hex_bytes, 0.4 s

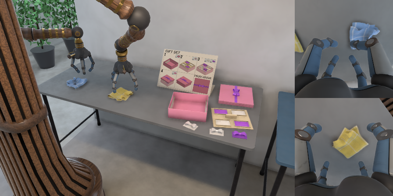R -179 761 1447, 0 100 0, -82 0 57, 180, tips 0 -98 179, 101 0 179, 0 101 179, -101 0 179. L -493 724 1623, 0 100 0, -97 0 -23, 60, tips 0 40 179, 40 0 179, 0 -40 179, -40 0 178. Base. Camera 858, -1 52 86, 100 3 0

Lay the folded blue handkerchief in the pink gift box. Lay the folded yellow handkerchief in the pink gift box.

8108BC81280C7FCB533338008618067598008028007517FD8C08008026EE9408C07FA80282FAF0800800800800800800800800800800800800800800800
